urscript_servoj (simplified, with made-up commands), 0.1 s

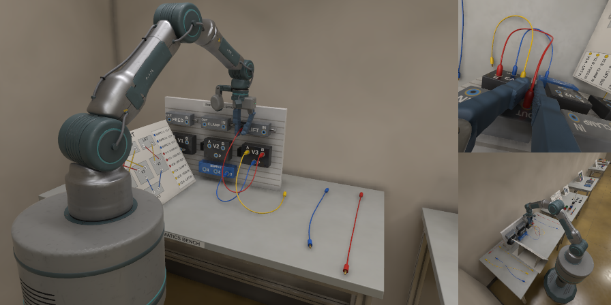R joints 6 41 77 0 61 -10, 680 -72 248, 1 0 -100, -6 100 0, 12. Torso joints 235. Base. Camera -508 -625 593, 85 43 -31, 46 -89 3
servoj([0.1112, 0.7172, 1.3423, 0.0014, 1.0687, -0.1727])
rq_move(222)
set_torso([0.235])
set_base([0.000, 0.000, 0.0000])

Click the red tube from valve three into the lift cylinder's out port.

servoj([0.1123, 0.7104, 1.3484, 0.0064, 1.0604, -0.1760])
rq_move(199)
set_base([0.000, 0.000, -0.0002])
